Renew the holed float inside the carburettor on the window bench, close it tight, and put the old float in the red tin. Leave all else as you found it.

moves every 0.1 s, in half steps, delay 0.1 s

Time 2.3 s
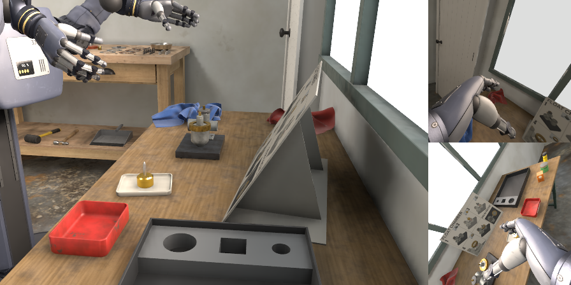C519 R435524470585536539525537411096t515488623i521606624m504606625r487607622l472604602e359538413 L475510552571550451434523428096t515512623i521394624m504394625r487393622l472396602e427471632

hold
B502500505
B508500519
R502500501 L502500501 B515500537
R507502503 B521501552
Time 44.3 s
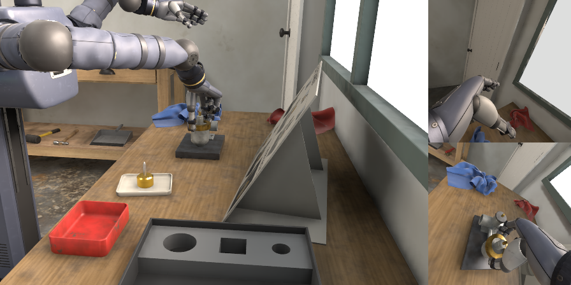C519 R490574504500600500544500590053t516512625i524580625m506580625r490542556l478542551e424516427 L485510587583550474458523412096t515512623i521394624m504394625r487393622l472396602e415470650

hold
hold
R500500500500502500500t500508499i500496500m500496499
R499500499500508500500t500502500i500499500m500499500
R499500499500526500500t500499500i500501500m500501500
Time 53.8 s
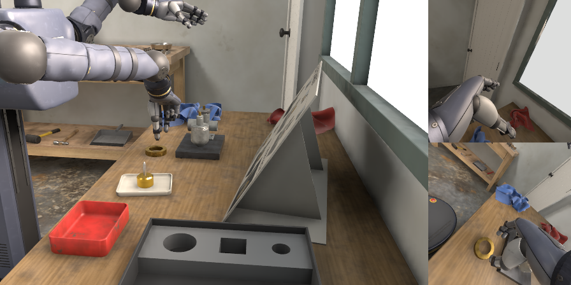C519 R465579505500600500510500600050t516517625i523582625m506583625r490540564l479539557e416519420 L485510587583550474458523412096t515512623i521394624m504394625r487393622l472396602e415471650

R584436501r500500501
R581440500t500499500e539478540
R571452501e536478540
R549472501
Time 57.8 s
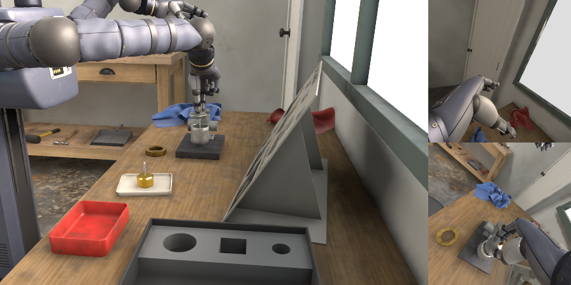C519 R489562502500600500508500600012t515533624i524561625m506560625r490540560l479539554e428515431 L485510587583550474458523412096t515512623i521394624m504394625r487393622l472396602e415471650

R453540424501468501500t500508498l500501499
R453550424500466500500t500509497i499495498r500501498l500501499e465522464
R460558437499470501500l500501498
R469564453499478501500r500501498
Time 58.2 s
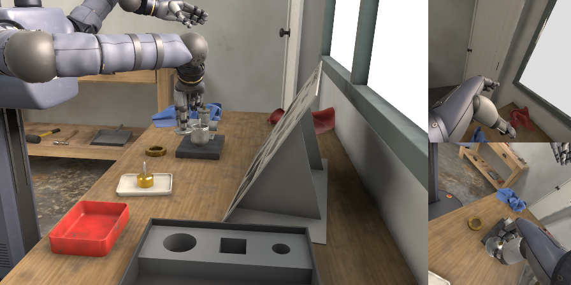C519 R479571486500600500485500599011t515534624i524561625m506559625r490541558l478541553e420520423 L485510587583550474458523412096t515512623i521394624m504394625r487393622l472396602e415471650

R483564475500488500500
R495560491
R500548497r499501499
R500534500
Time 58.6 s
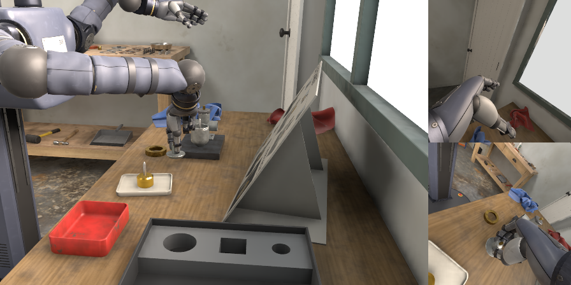C519 R476584482500600501477499597011t515534624i524561625m506559625r490542557l478541551e417526420 L485510587583550474458523412096t515512623i521394624m504394625r487393622l472396602e415471650

R499524501
R499518501
R501510501
hold
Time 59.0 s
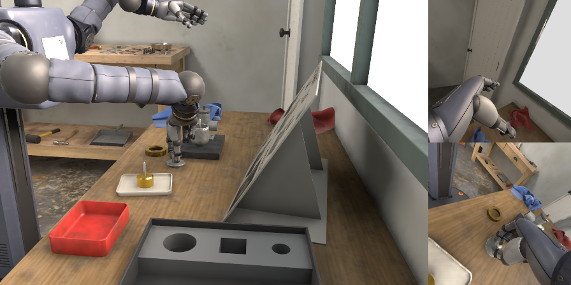C519 R476589482500600500477500597011t515534624i524561625m506559625r490542556l478541551e417529421 L485510587583550474458523412096t515512623i521394624m504394625r487393622l472396602e415471650

R500500500
hold
Rt500506498i500497499
Rt500502500i500499500m500499500
Rt500499500i500501500m500501500
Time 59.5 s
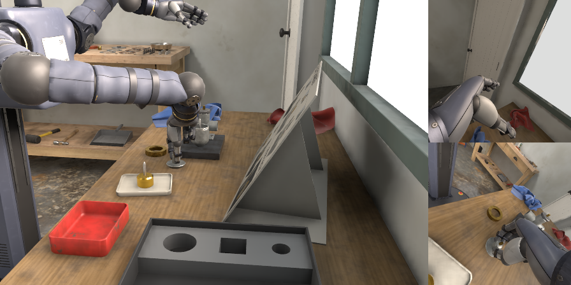C519 R476590482500600500477500597011t515534624i524561625m506559625r490542556l478541551e417529421 L485510587583550474458523412096t515512623i521394624m504394625r487393622l472396602e415471650

Rt500498500i500502500m500502500
Rt500497500i500504500m500504500
Rt500496500i500505500m500505500
Rt500495500m500507500r500500503l500499502
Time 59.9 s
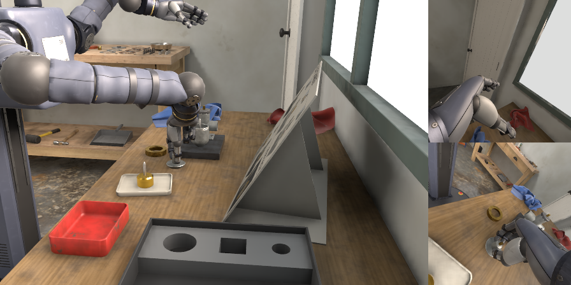C519 R476590482500600500477500597018t515530624i524564625m506562625r490542556l478541551e417529421 L485510587583550474458523412096t515512623i521394624m504394625r487393622l472396602e415471650

Rt500496500i500503500r500499504l501498505
Rr500498507l500499504
Rr500500504
R500498500r500501503l500500502
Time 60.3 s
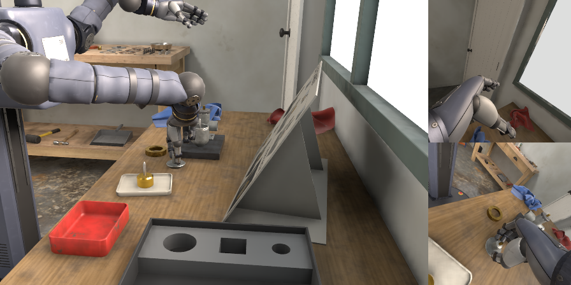C519 R476590482500600500477500597027t514526624i524568625m506568625r490541562l478540555e417529421 L485510587583550474458523412096t515512623i521394624m504394625r487393622l472396602e415471650

R500484500r500500502e504486502
R500468500m501500500r500500502
R500452500l501500502
R499446501r500499501
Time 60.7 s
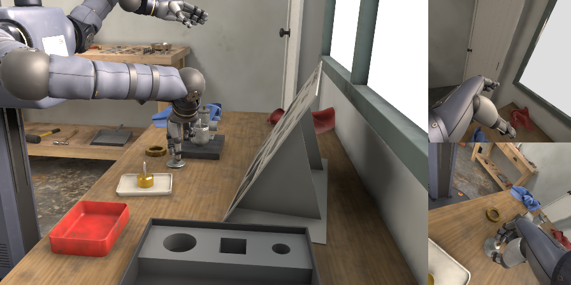C519 R476586482500600500477500597027t514526624i524568625m506568625r490541564l478540557e417527421 L485510587583550474458523412096t515512623i521394624m504394625r487393622l472396602e415470650

R500450500r500499501
R500464500l500499501
R500480500
hold
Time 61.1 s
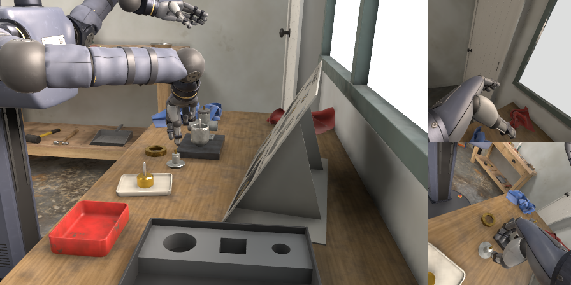C519 R476575482500600500477500597027t514526624i524568625m507568625r490540566l479539559e417523420 L485510587583550474458523412096t515512623i521394624m504394625r487393622l472396602e415470650

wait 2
Rt501498500i500502501m500499500
Rt500491501i498511502m499491494
Rt500478502i497524502m498478477
Rt500470500i494527499m499478462
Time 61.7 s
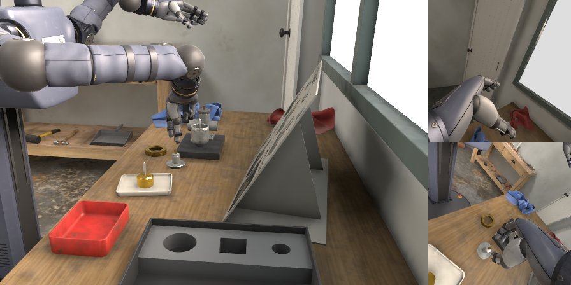C519 R476575482500600500477500597033t515520625i523575627m506562621r490540566l478539559e417523420 L485510587583550474458523412096t515512623i521394624m504394625r487393622l472396602e415470650

Rt501474498i494522497m499489462
Rt501483496i495515496m501496477
Rt500492498i497508498m501498491
Rm501499494
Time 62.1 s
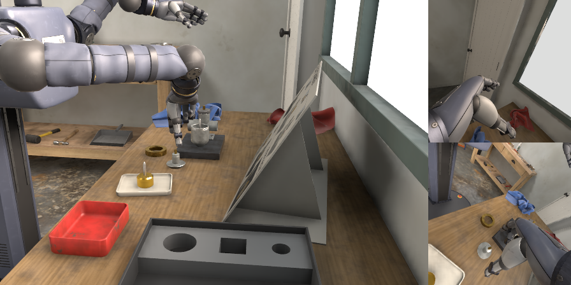C519 R476575482500600500477500597067t515492624i517602625m505545580r490540566l478539559e417523420 L485510587583550474458523412096t515512623i521394624m504394625r487393622l472396602e415470650

hold
hold
R504494510503502495500t500508501i500487501
R509486522506502489500t500515501i499483500
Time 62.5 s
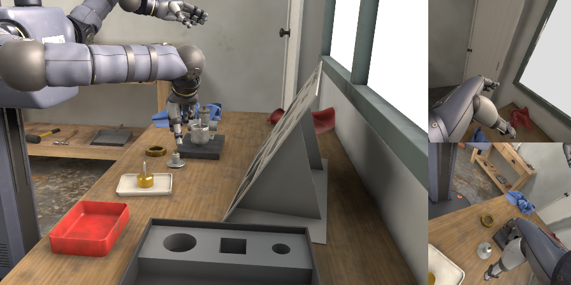C519 R476575482500600501478500597071t515488623i515605624m506544574r490540566l478539559e417523420 L485510587583550474458523412096t515512623i521394624m504394625r487393622l472396602e415470650

R515478535511504482500t500514499i500485496e496494498
R520474546514506477500t500511494i500487484e499494499
R524472551514506474500t500511487i501489484e499498499
R525474555516506473500t501511485i501490489e500502500
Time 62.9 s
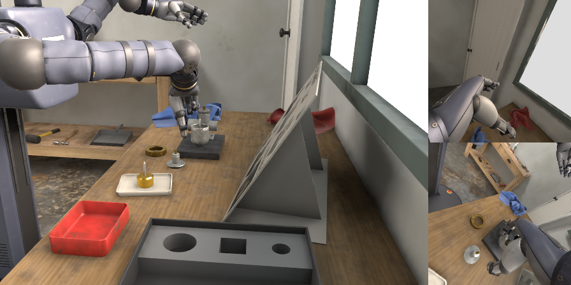C519 R479571489512599507480496598044t515505622i515584619m506544574r490540566l478539559e416523420 L485510587583550474458523412096t515512623i521394624m504394625r487393622l472396602e415470650

R526482557512506471500t501511488i501490496
R525490552509506474500t501512494i501489500
R519500537505506482500i501495500
R513508521502504490500t501510499i501495500
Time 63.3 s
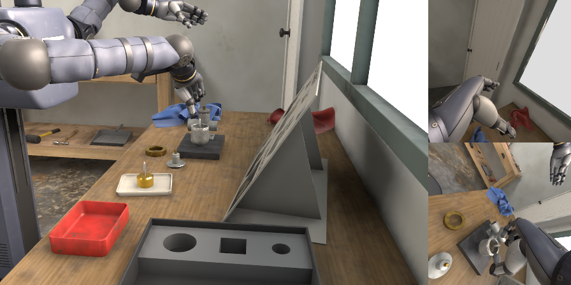C519 R487567502534593514484491598019t516521607i517568608m506544574r490540566l478539559e418523421 L485510587583550474458523412096t515512623i521394624m504394625r487393622l472396602e415471650

R506508510500500494500t500499500i500498499
R503504503t500501498i501493497m500500498r500500498l501501498
R501502501501500499500t501500500i500498500m499500500r500500501l501500500
Rt501503500m500500501r500500501
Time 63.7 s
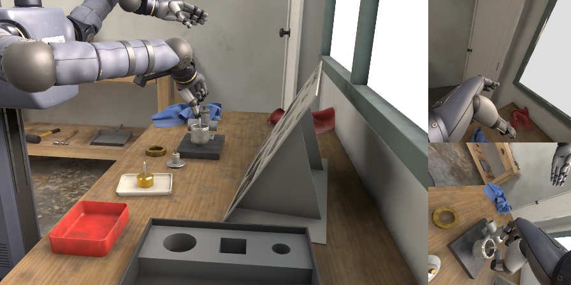C519 R488568504538592514484491598013t517525606i518563606m506543573r490540565l479539558e419524422 L485510587583550474458523412096t515512623i521394624m504394625r487393622l472396602e415471650

Rt501504501
Rt500504499i501496499m500500499r500500499
Rt500508497i501491496m500500497r500500497l500500498
Rt500501500i500501500m500500501r500500501l500501500
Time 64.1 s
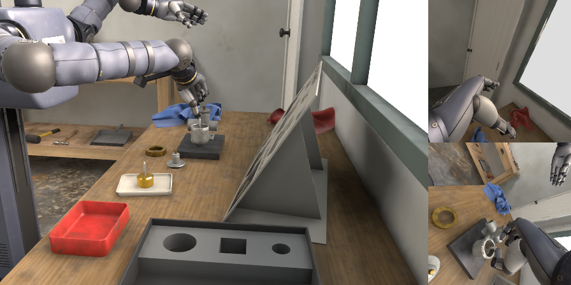C519 R488568504538591515484491598008t518530606i518562607m506543573r490540565l479539559e418524422 L485510587583550474458523412096t515512623i521394624m504394625r487393622l472396602e415471650

R501502499m500500502r500500501l500500501
R504512502t500497502
R508524503
R511530503
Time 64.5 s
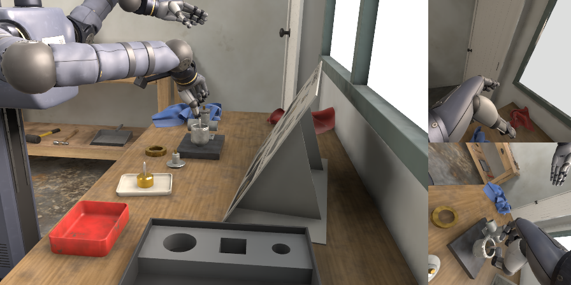C519 R489569504538591515484491598008t518531606i518564607m506543575r490540566l479539560e419525422 L485510587583550474458523412096t515512623i521394624m504394625r487393622l472396602e415471650

R512530505
R510522505
R505516503
R503508500499502499500
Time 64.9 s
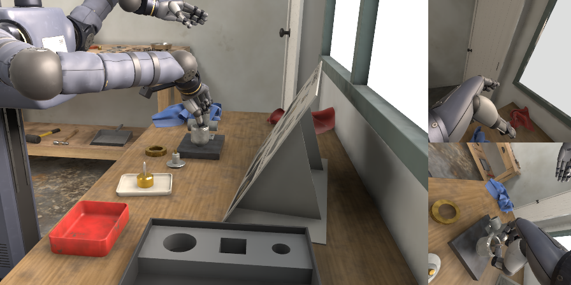C519 R491575505537592515484491598008t518530607i518564607m506543575r490540566l479539560e421528424 L485510587583550474458523412096t515512623i521394624m504394625r487393622l472396602e415471650

hold
R500500500
hold
Rt500504500i500496501
Rt500505500
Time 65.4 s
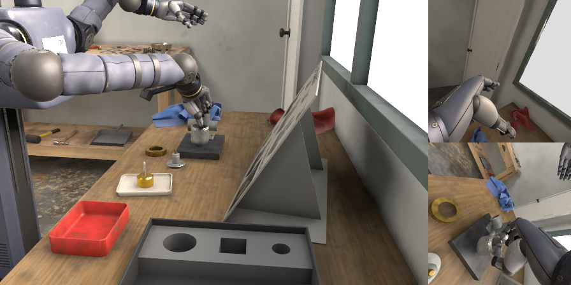C519 R492576505538591514485492598008t518530607i518564607m506543575r490540566l479539560e421528424 L485510587583550474458523412096t515512623i521394624m504394625r487393622l472396602e415471650

Ri501495500
Ri501494500
Ri501494500
Rt500501500i500495500
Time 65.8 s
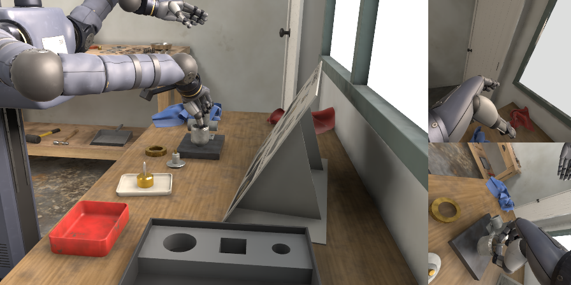C519 R492576505538591514485492598001t518535607i519558608m506543575r490540566l479539560e421528424 L485510587583550474458523412096t515512623i521394624m504394625r487393622l472396602e415471650

Rt500502500i500495499
Rt500503500i500498500
Rt500500499i500498499m500500499l500500499
Rt500501498i500498498m500500497r500500498l500501498
R500498500t500502498i501496498r500500497l501500497e499494499
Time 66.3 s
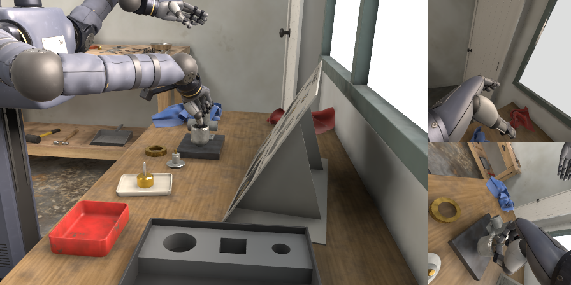C519 R492576505538591514485492598000t518536607i519554609m506543574r490540566l479539559e421528424 L485510587583550474458523412096t515512623i521394624m504394625r487393622l472396602e415471650

R500486500m500500497r500500497l501500497e500488500
R500470500m500500497r500500497l500501498e499484499
R499460501r500501498e500480500 Le499504501
R497456497m500500498l500501499e499478496
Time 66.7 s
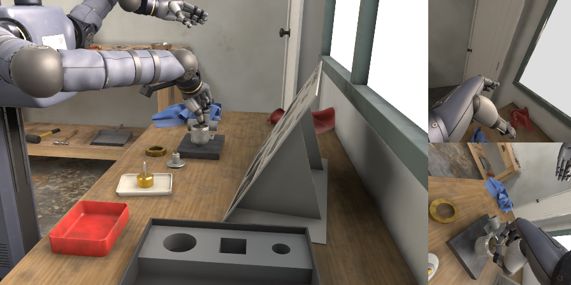C519 R492572505538591514485492598000t517536606i519553608m506543570r490540562l479540556e421525424 L485510587583550474458523412096t515512623i521394624m504394625r487393622l472396602e416470650

R493456483500504500500
R486460464500512500500
R477480438500520500500
R468496416500526500500
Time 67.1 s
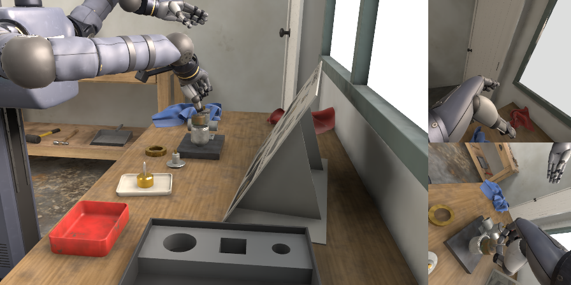C519 R490564500539591511491492599000t517536606i519553608m506543568r490541561l478540555e414521418 L485510587583550474458523412096t515512623i521394624m504394625r487393622l472396602e415470650

R464506406501528501500e414496445
R464506406501530501500
R464504409500530500500
R464506409500530500500
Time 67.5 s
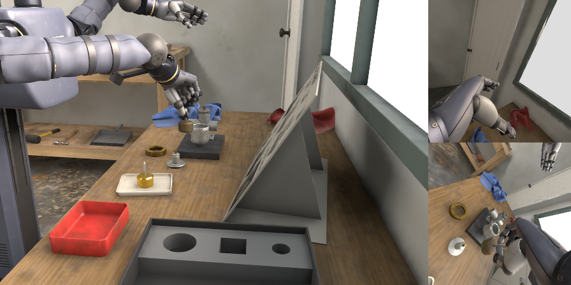C519 R483564482540591504510491599000t517536606i519553608m506543568r490541561l478540555e400521410 L485510587583550474458523412096t515512623i521394624m504394625r487393622l472396602e415471650

R464506409500530500500
R463506407499530501500
R461508409499530501500
R461510409500530500500
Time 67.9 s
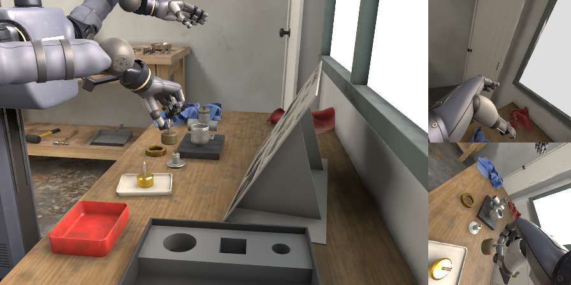C519 R474566461540591495532491594000t517536606i519553608m506543568r490541561l478540555e380523404 L485510587583550474458523412096t515512623i521394624m504394625r487393622l472396602e415471650

R460510410500530500500
R458510411499530501500
R458510411500530500500
R458510411500530500500
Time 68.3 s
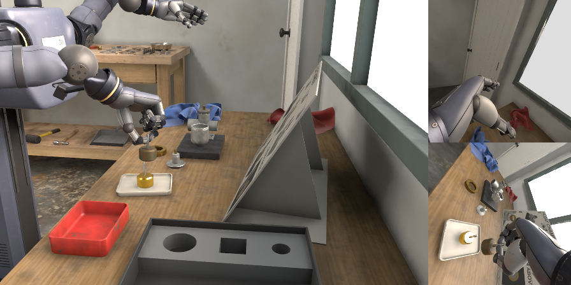C519 R464568439538591485555491583000t517536606i519553608m506543568r490541561l478540555e356524403 L485510587583550474458523412096t515512623i521394624m504394625r487393622l472396602e415471650

R456512411499530501500e429506510
R456512411499530501500e431508513 Le497504500
R454514412500530500500e437506516
R455512414500530500500e442502517 Le500498500
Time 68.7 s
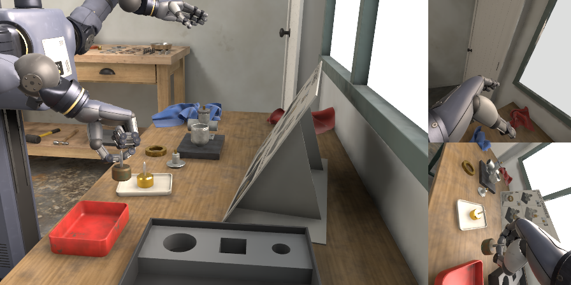C519 R455571422534591477571491570000t517536606i519553608m506543568r490541561l478540555e345525405 L485510587583550474458523412096t515512623i521394624m504394625r487393622l472396602e415471650

R459512421500528500500e454500517
R466512431500524500500e462504515
R477512453499516501500e475502509
R489512475499508501500
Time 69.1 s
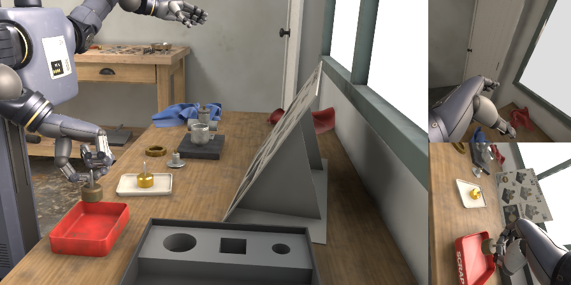C519 R445573404529591471583491554000t517536606i519553608m506543568r490541561l478540555e334525409 L485510587583550474458523412096t515512623i521394624m504394625r487393622l472396602e415470650

R495510488
R497504494500502500500
hold
hold
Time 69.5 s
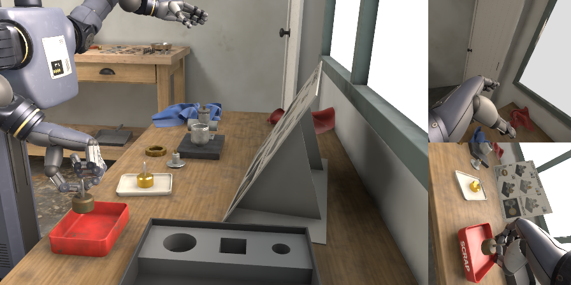C519 R443575401527591470586491551000t517536606i519553608m506543568r490541561l478540555e333525409 L485510587583550474458523412096t515512623i521394624m504394625r487393622l472396602e415470650

hold
R500516500
R501532501
R503540500
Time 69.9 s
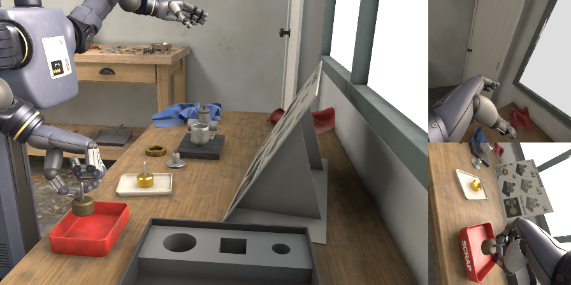C519 R443578401527591470586491551000t517536606i519553608m506543568r490541561l478540555e333525409 L485510587583550474458523412096t515512623i521394624m504394625r487393622l472396602e415470650

R501542499
R500534500
R499524501
R499512501
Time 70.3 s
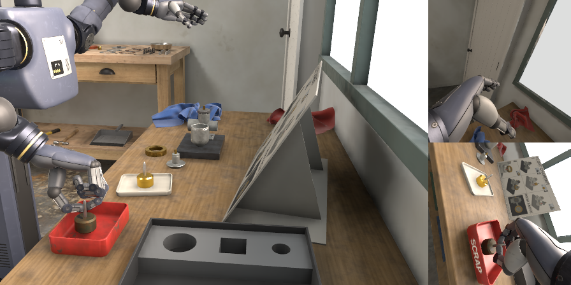C519 R444586401527591470586491551000t517536606i519553608m506543568r490541561l478540555e334525409 L485510587583550474458523412096t515512623i521394624m504394625r487393622l472396602e415470650

hold
R500500500
hold
Rt501502499i500498499r500500499
Rt500501500i500499500r500500499
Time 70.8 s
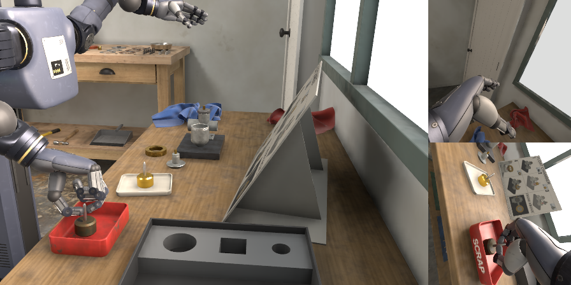C519 R443587401527591470586491551000t517536606i519553608m506543568r490541561l478540555e335525408 L485510587583550474458523412096t515512623i521394624m504394625r487393622l472396602e415470650

Rt500499500i500501500r500500501
Rt500498500i500502500r500500501
Rt500496500i500504499
Rt500495501i500505500
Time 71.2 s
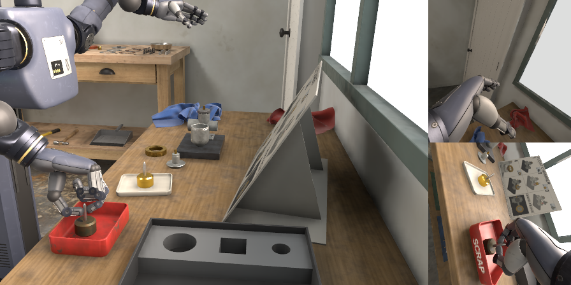C519 R443587401527591470586491551000t517534606i519554608m506543568r490541562l478540555e335525408 L485510587583550474458523412096t515512623i521394624m504394625r487393622l472396602e415470650

Rt500493502i499509500m500500502r500500502l500500502
Rt500497500m500500504l500499503
Rt500500499m500500505r500500502
Rt500502499r500500502l501499502
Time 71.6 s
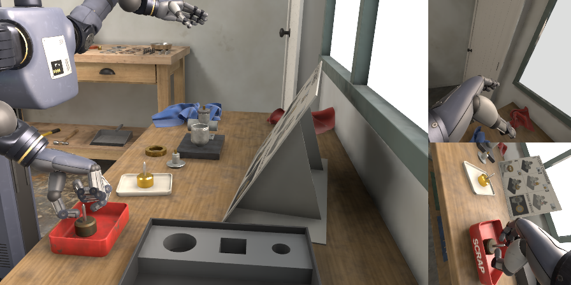C519 R444587401527591470586491551010t517528607i518563608m506543570r490541563l478540557e335525408 L485510587583550474458523412096t515512623i521394624m504394625r487393622l472396602e415470650

R499498501r500500502
R497484505l500500501
R492470512l500500501
R494462532500496500500
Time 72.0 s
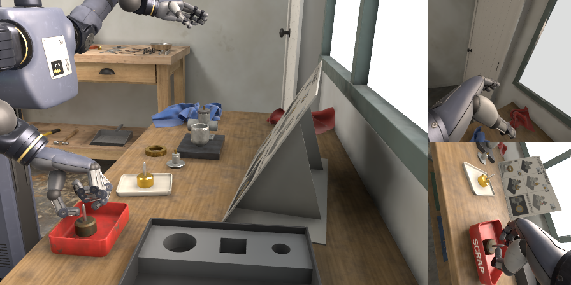C519 R443584401527591470586491551009t517530606i518564608m506543574r490541565l479539559e333524409 L485510587583550474458523412096t515512623i521394624m504394625r487393622l472396602e415470650

R498462552500490500500
R511474576500482500500
R524490593501476501500e529506490
R530498599501474501500
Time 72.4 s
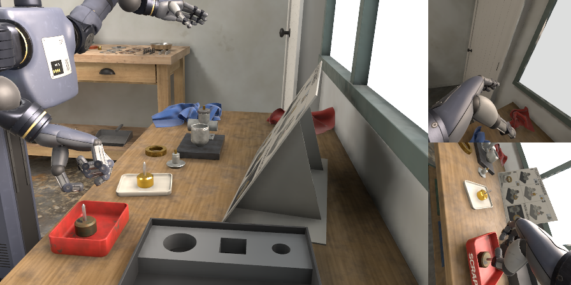C519 R444578415530591473580491559009t517530606i518564608m506543574r490541566l479539559e335524408 L485510587583550474458523412096t515512623i521394624m504394625r487393622l472396602e415471650

R531498601501474501500
R530498602501472501500
R528498601503474500500
R527498594503476500500
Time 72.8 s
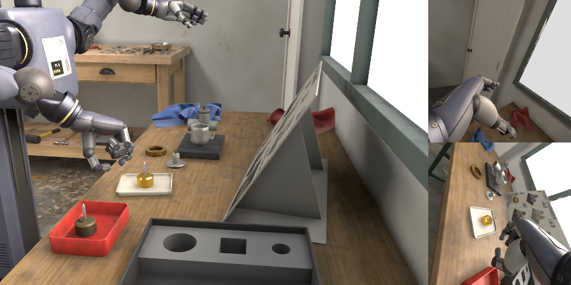C519 R452578437534592480567492574009t517530606i518564608m506543574r490541566l479539560e348524404 L485510587583550474458523412096t515512623i521394624m504394625r487393622l472396602e415471650

R524498584501478501500
R517504555500484500500
R510508529500492500500
R506506513
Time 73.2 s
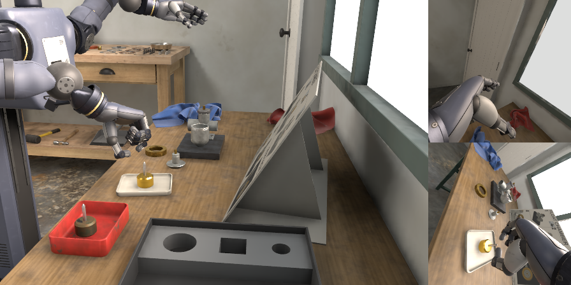C519 R457578452536592485556492582009t517530606i518564608m506543574r490541566l479539560e358524403 L485510587583550474458523412096t515512623i521394624m504394625r487393622l472396602e415471650

R504502507501498499500
hold
hold
hold
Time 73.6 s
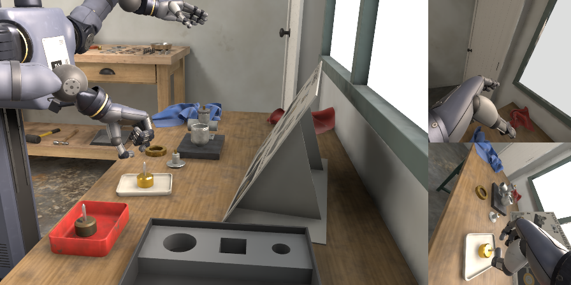C519 R457578453536592486555491583009t517530606i518564608m506543574r490541566l479539560e359524403 L485510587583550474458523412096t515512623i521394624m504394625r487393622l472396602e415471650

R509506495
R516512491
R516518494
R512524495
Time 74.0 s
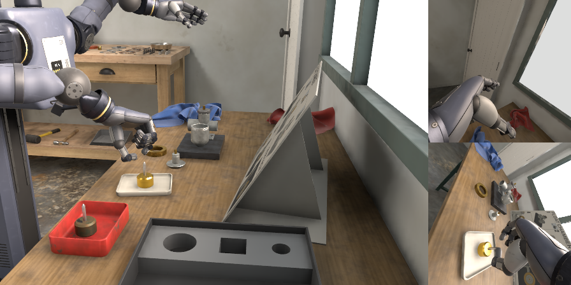C519 R459580452536592486555491583009t517530606i518564608m506543574r490541566l479539560e360525403 L485510587583550474458523412096t515512623i521394624m504394625r487393622l472396602e415471650

R510524496
R509524498
R509520498
R506516497
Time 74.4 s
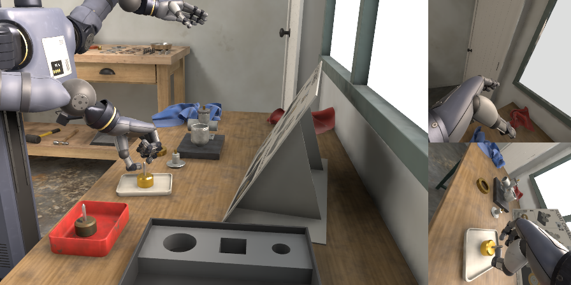C519 R462586451536592486555491583009t517530606i518564608m506543574r490541566l479539560e364525403 L485510587583550474458523412096t515512623i521394624m504394625r487393622l472396602e415471650

hold
R500502500
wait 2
Rt500505500i500495500
hold
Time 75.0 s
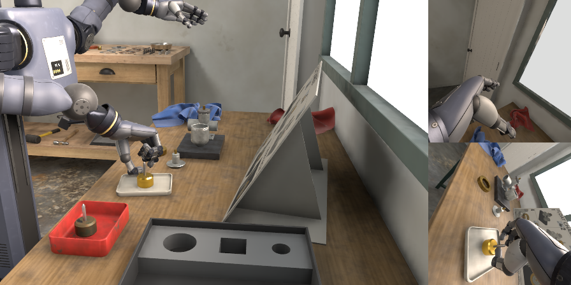C519 R462587451536592486555491583009t517530606i518564608m506543574r490541566l479539560e364526403 L485510587583550474458523412096t515512623i521394624m504394625r487393622l472396602e415471650

Ri500495500
Rt500502500i501495500
Rt500497500i501495500
Ri501495500
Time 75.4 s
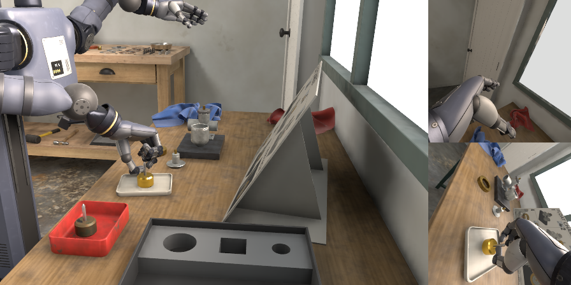C519 R462587451536592486555491583001t517534607i518558608m506543574r490541566l479539560e364526403 L485510587583550474458523412096t515512623i521394624m504394625r487393622l472396602e415471650

Ri500495500
Rt500503499i500498499l500500499
Rt500504499i500499498m500500497r500500498l500500498
Rt500504499i500499499r500500497l501500497
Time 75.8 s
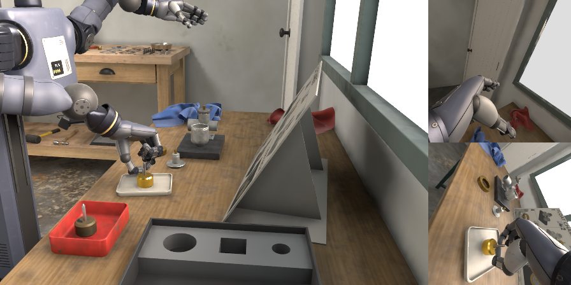C519 R462587451536592486555491583001t517532606i519552608m506543574r490541566l479539559e364526403 L485510587583550474458523412096t515512623i521394624m504394625r487393622l472396602e415471650

Rm500500497
Rt500502499m500500497r500500497l500501498
R500492500t500502499i500498499
R501476501l500501499
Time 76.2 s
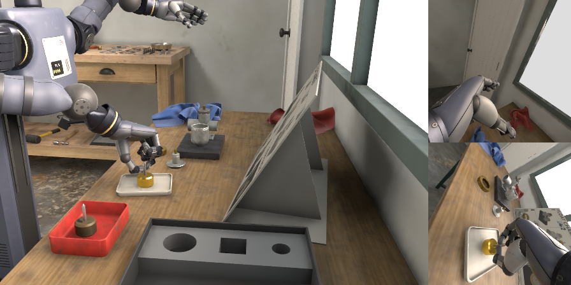C519 R462587451536592486555491583000t517535606i519553608m507543569r490541562l479540556e364526402 L485510587583550474458523412096t515512623i521394624m504394625r487393622l472396602e415471650

R509462516501496501500
R519456537501490501500
R532456557500486500500i500498499e558490502
R540458575499482501500e577486509 Le503494497
